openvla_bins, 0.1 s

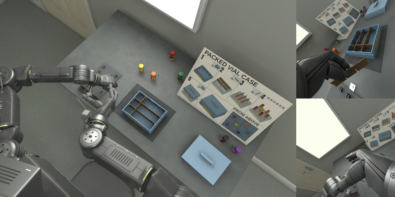R -173 -23 774, -54 -64 55, 84 -34 43, 81, tips 13 -10 103, 18 89 104, 3 90 105, -11 90 102, -24 88 86. L -179 -41 1090, 2 40 92, -96 25 -9, 0, tips 13 -34 104, 21 -44 106, 5 -44 105, -8 -34 49, -17 -34 44. Base. Camera 1093, 0 -37 -93

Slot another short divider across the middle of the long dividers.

128 128 128 128 128 128 255 128 128 128 128 128 128 128 128 128 128 128 128 128 128 128 137 132 126 130 133 141 0 128 128 128 128 128 128 128 128 128 128 128 128 128 128 128 128 128 128
